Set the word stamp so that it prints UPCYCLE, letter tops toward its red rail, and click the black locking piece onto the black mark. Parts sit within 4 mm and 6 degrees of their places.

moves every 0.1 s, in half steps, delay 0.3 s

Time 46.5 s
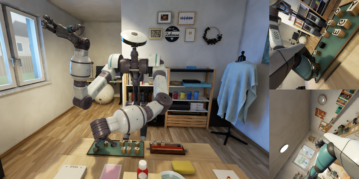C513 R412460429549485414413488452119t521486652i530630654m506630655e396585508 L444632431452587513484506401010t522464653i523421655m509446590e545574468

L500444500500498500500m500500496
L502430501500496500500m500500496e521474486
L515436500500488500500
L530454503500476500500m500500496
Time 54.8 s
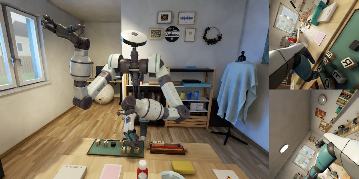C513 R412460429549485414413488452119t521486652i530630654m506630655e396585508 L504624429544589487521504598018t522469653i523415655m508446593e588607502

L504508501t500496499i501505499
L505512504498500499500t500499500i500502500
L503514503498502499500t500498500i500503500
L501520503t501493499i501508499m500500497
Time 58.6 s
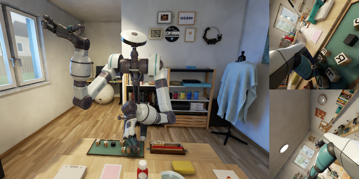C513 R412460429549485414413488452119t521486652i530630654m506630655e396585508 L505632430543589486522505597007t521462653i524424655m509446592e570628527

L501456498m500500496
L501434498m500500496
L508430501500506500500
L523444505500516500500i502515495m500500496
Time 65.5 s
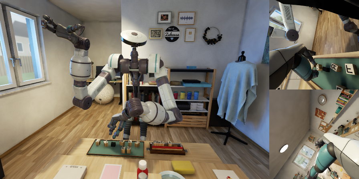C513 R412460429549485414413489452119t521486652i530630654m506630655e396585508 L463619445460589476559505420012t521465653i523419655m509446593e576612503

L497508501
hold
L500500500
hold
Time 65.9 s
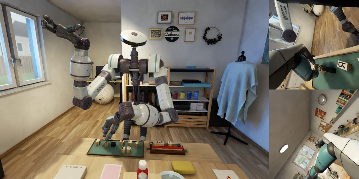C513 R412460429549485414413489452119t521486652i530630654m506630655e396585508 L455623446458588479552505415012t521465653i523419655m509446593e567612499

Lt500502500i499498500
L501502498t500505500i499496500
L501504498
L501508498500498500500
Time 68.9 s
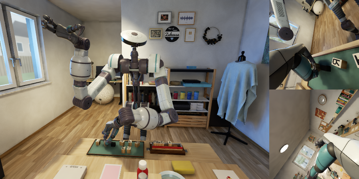C513 R412460429549485414413488452119t521486652i530630654m506630655e396585508 L455631445458588479553505415011t521465653i523422655m509446588e567613501

L547466498500466500500
L573486496500450500500m500500497
L594496496499436502500
L604500495499424502500m500499498e589538591
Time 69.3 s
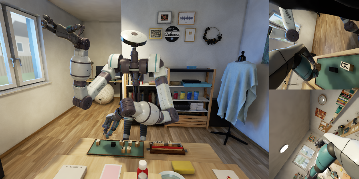C513 R412460429549485414413489452119t521486652i530630654m506630655e396585508 L457617444460588476558505419010t521464653i523422655m509446583e568611499

L609498495499420502500e578536598
L609500493500418500500e563532598
L610498491498418499500e548528595
L610502491498418499500e528530591
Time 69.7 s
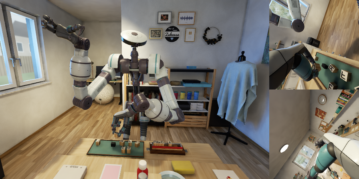C513 R412460429549485414413488452119t521486652i530630654m506630655e396585508 L473615443471588463583505445010t521464653i523422655m509446580e585617513

L611502489499418497500e509530583
L611500487499418497500e492530573
L609498486499416497500e478528564
L611504487501416498500e467528552
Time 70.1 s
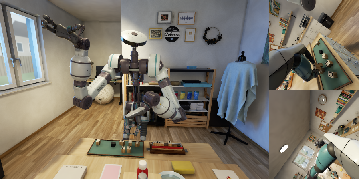C513 R412460429549485414413488452119t521486652i530630654m506630655e396585508 L500615442499588453600505508011t521464653i523422655m509445579e595623533

L610500484499416497500e457526537
L612502485499418496500e450524524
L610502484499418496500e450518507
L606504483501420496500e453512496
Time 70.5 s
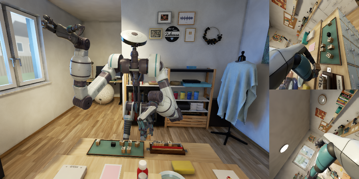C513 R412460429549484414413488452119t521486652i530630654m506630655e396585508 L525614439525589462578505563011t521464653i523422655m509445579e592629546

L593506485501430496500
L573508488501446496500
L549512492501464496500
L522510497501482496500
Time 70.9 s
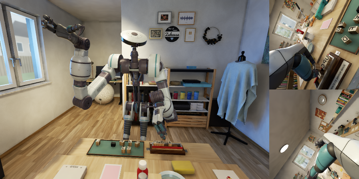C513 R412460429549485414413489452119t521486652i530630654m506630655e396585508 L549615438542589482530505595011t521464653i523422655m509445579e582633549

L507506498501492498500
hold
hold
L498502499501502498500
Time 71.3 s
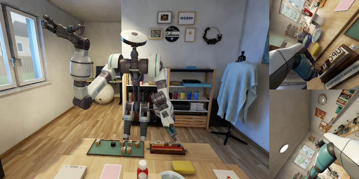C513 R412460429549485414413488452119t521486652i530630654m506630655e396585508 L561616437546589495502504600011t521464653i523422655m509445579e578633548

hold
L497504501
L497510501497500501500
L497516501497502501500
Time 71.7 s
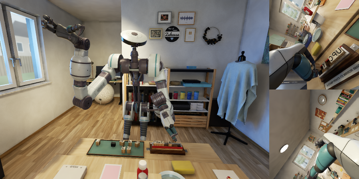C513 R412460429549485414413488452119t521486652i530630654m506630655e396585508 L561617437547588496501504600011t521464653i523422655m509445579e578633548

L499522502
L500522500
L500522500
L500520500
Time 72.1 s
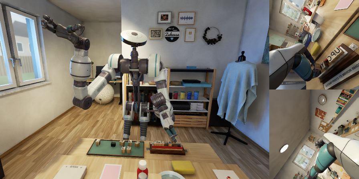C513 R412460429549485414413489452119t521486652i530630654m506630655e396585508 L561619437547588495502505600011t521464653i523422655m509445579e578634550

L498520499
L496516501
L493512502
L489506501
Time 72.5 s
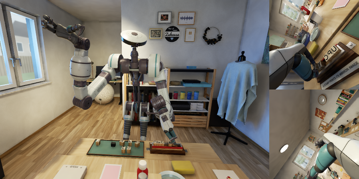C513 R412460429549485414413488452119t521486652i530630654m506630655e396585508 L561623437547588495502505600011t521464653i523422655m509445579e578634553

L483504501
L479500502
L478500503
L480500502
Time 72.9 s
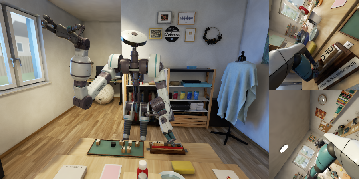C513 R412460429549485414413488452119t521486652i530630654m506630655e396585508 L560626437547588494502505600011t522464653i523421655m509445579e577635554

L485502501
L491502501
L496502501
hold
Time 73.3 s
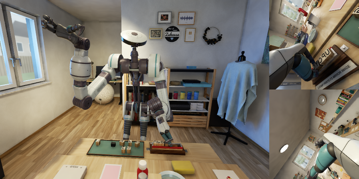C513 R412460429549485414413488452119t521486652i530630654m506630655e396585508 L555626437547588494502505600011t522464653i523421655m509445579e575635554

hold
hold
Lt501493499i501508498
Lt500501500i500501500
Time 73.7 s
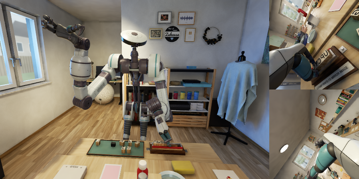C513 R412460429549485414413488452119t521486652i530630654m506630655e396585508 L554626437547588494502505600011t522464653i523421655m509445579e574635554

Li500499500
L500500500
Lt500500499i500499500
Lt500501500i500499500
Lt500503500i499497500
Lt500503500i499497499
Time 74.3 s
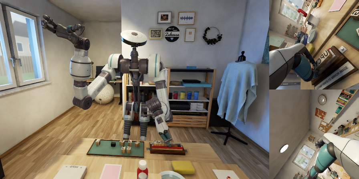C513 R412460429549485414413488452119t521486652i530630654m506630655e396585508 L554626437547588494502505600014t521466653i523420655m509445579e574635554

Li499496500m500501503
Lt500501500m500500507
L500492500m500502509
L500480500t500500501m500501509
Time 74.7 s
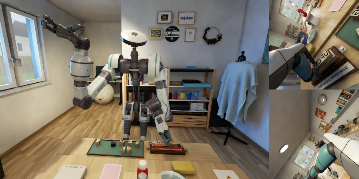C513 R412460429549485414413488452119t521486652i530630654m506630655e396585508 L554626437547588494502505600016t521468653i523418655m509445579e574635554

L498466499m500500506
L496458501500502500500m499499504
L484462503500512500500
L468478507500528500500m500500502
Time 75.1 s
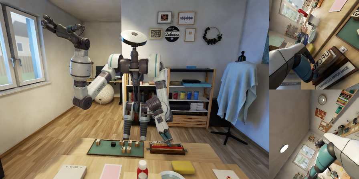C513 R412460429549485414413488452119t521486652i530630654m506630655e396585508 L554625437547588494502505600019t521469653i522414655m509446587e574635553

L444492510500546500500
L422500513502566501500
L407500517502580501500
L402502519499586502500
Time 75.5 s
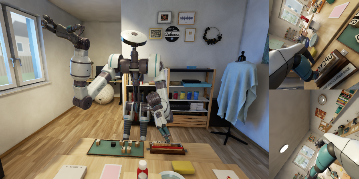C513 R412460429549485414413489452119t521486652i530630654m506630655e396585508 L550617438546588490512505599019t521469653i522414655m508446592e574634549

L400502519499588502500
L398502516501590503500
L399502514501590503500
L399502514503590503500
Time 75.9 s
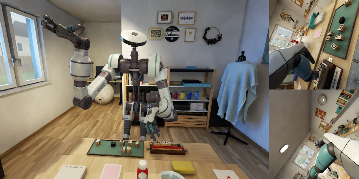C513 R412460429549485414413488452119t521486652i530630654m506630655e396585508 L531617440536588468560504580019t521469653i522414655m509446593e585632550

L399502514503590503500e529460421
L398500512503590503500e506462414
L396502509503590503500e484464405
L397500507503590503500e461466397
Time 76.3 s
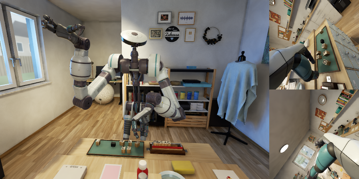C513 R412460429549485414413488452119t521486652i530630654m506630655e396585508 L509617442511588453596503528019t521469653i522414655m509446593e598624540

L397502507503590503500e438468397
L396500505501590503500e416466396
L396498505502590501500e397462396
L393500506502590501500
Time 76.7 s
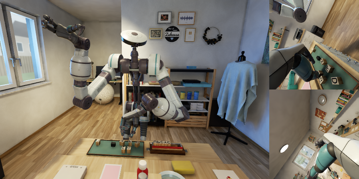C513 R412460429549485414413488452119t521486652i530630654m506630655e396585508 L487617444481588457594503465019t521469653i522414655m509446593e596616520

L393504506502588501500
L396508505503584499500
L410518505501574498500e380440428
L430524503501558498500e417434438
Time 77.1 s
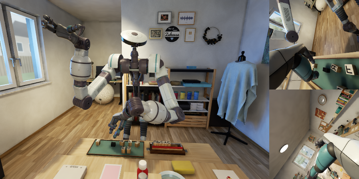C513 R412460429549485414413489452119t521486652i530630654m506630655e396585508 L464618446458588478553504415019t521469653i522414655m509446593e576609498

L455526503500536500500e454444452
L479518500498518499500e484462472
L496512501498506499500e498484487
L500504500e504494495
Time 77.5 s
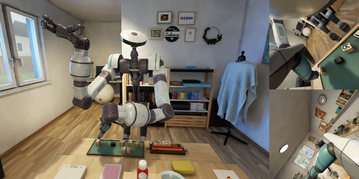C513 R412460429549485414413489452119t521486652i530630654m506630655e396585508 L445621448453588504502506400019t521469653i522414655m509446593e552596482

hold
hold
hold
L501508498499500502500
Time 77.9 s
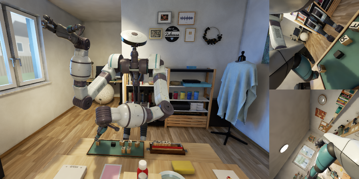C513 R412460429549485414413488452119t521486652i530630654m506630655e396586508 L442624448453588507494505400019t521469653i522414655m509446593e550591478

L499514496e506492494
L499522496e512484489
L501524498e509490492
L500526500e502502501
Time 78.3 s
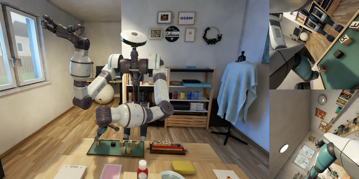C513 R412460429549485414413488452119t521486652i530630654m506630655e396585508 L442624448453588507494505400019t521469653i522414655m509446593e550591478

L499520502
L500512500
L500510500
hold
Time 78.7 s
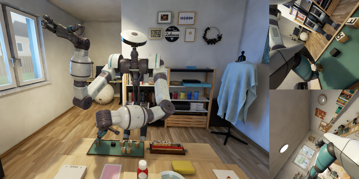C513 R412460429549485414413489452119t521486652i530630654m506630655e396586508 L442630447452588507494505400019t521469653i522414655m509446593e552590477

hold
hold
Lt500496500i500505500
Lt500494500i501506500
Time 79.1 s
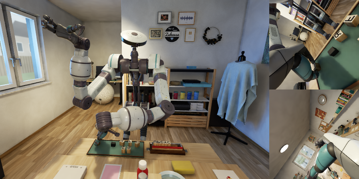C513 R412460429549485414413488452119t521486652i530630654m506630655e396585508 L442632447452588507494505400019t521469653i522414655m509446593e552590478

Li501506500
Lt500499500i500502500
Lt501494498i501507498m500499499
Lt501488496i502513496m500500496
Lt502484495i503517495
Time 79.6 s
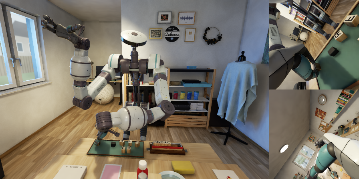C513 R412460429549485414413488452119t521486652i530630654m506630655e396585508 L442631447452588507494504400012t521465654i523419655m509446593e552590477

Lm500500496
L500492500m500500496
L500478500m500500496
L500456500m500500496
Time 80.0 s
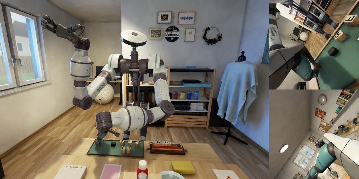C513 R412460429549485414413488452119t521486652i530630654m506630655e396585508 L442631447452588507494504400010t521464653i524421655m509446589e552590477

L502434501
L509430499502494501500m500500496
L521446498502484501500
L544472499502468501500m500500496
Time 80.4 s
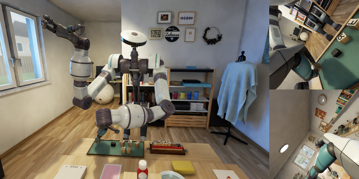C513 R412460429549485414413488452119t521486652i530630654m506630655e396585508 L442625447452588507494504400010t521463653i524421655m509446584e552589477

L568488498500450500500e614526530
L587496496500434500500m500499498
L600498496499424502500
L604500495501418503500
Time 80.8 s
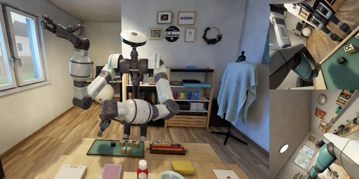C513 R412460429549485414413489452119t521486652i530630654m506630655e396586508 L446616447452588501506505400010t521463653i524421655m509446581e560588477

L604500495501418503500
L602500495499418502500
L602502495499418502500
L600502494499418502500
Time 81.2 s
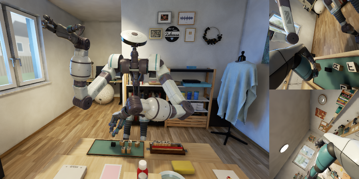C513 R412460429549485414413488452119t521486652i530630654m506630655e396585508 L469615445461588474562504422010t521463653i524421655m509445579e590595489

L600500494499418502500
L599500492500418500500e566508584
L598500489500418500500e544520581
L598502487500418500500e526530576
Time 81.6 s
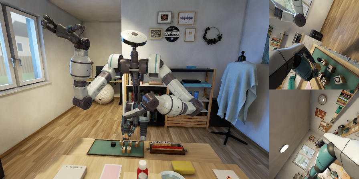C513 R412460429549485414413488452119t521486652i530630654m506630655e396585508 L491615443482588456595505470010t521463653i524421655m509445579e616595508

L598504487499416497500
L599502485499416497500
L599500485499416497500
L602502484499416497500
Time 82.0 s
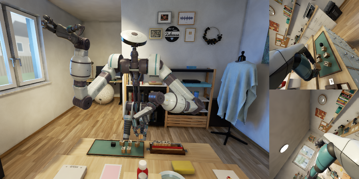C513 R412460429549485414413488452119t521486652i530630654m506630655e396585508 L513615442509589454596505528010t521463652i524421655m509445579e626598525

L602502484499414496500
L600502483501416496500
L598504483501420496500
L585508485501430496500
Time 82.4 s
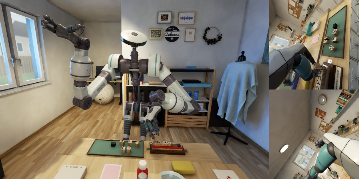C513 R412460429549485414413488452119t521486652i530630654m506630655e396585508 L532615440530589465569506572010t521463652i524421655m509445579e624606535

L566512490501444496500
L544512493501462496500
L522510497501480496500
L507508498501492496500
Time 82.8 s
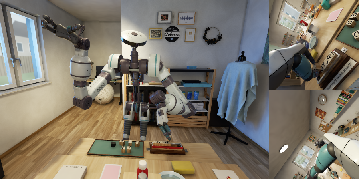C513 R412460429549485414413488452119t521486652i530630654m506630655e396585508 L553615437544589486520505598010t521463652i524421655m509445579e616613536

hold
hold
hold
L501506503499500497500
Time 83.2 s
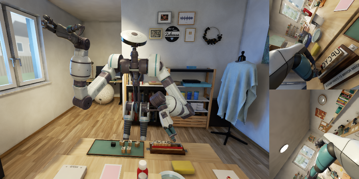C513 R412460429549485414413488452119t521486652i530630654m506630655e396585508 L560617437547588495502505600010t521463652i524421655m509445579e613615536

L501512503497498497500t503485496m500499500
L499518502
L500522500
L500524500
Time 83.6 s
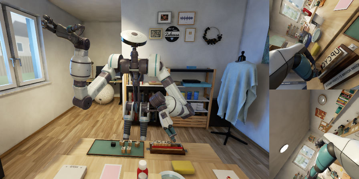C513 R412460429549485414413488452119t521486652i530630654m506630655e396585508 L560618437548587495501505600010t521463652i524421655m509445579e613615536

L499522502
L497518501
L498516499
L498516499
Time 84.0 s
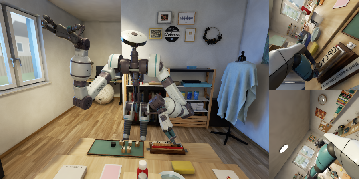C513 R412460429549485414413488452119t521486652i530630654m506630655e396585508 L560622437549587495501506600011t522464653i524421655m509444579e613616538

L498514499
hold
hold
hold
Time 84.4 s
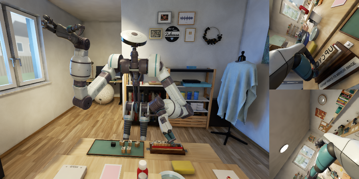C513 R412460429549485414413488452119t521486652i530630654m506630655e396585508 L559626437549587494501506600011t522464653i524421655m509444579e612617540

Lt502489498i501512497
Lt500496499i500504499
Lt500501500i500499500
hold
Lt500501500
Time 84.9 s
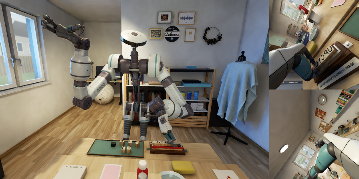C513 R412460429549485414413488452119t521486652i530630654m506630655e396585508 L559626437549587494501506600011t522464653i523421655m509444579e612617540

Li500499500
Lt501503500i500497500
Lt501503500
hold
Lt500501500i500498500m500501506
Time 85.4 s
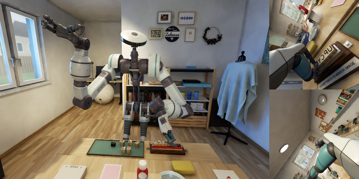C513 R412460429549485414413488452119t521486652i530630654m506630655e396585508 L559626437549587494501506600014t521466653i523418655m509444579e612617540

L500498500t499501500i499499500m500502509
L500488500i499499500m500502509
L500474500m500500507
L497460501499500502500m500500503
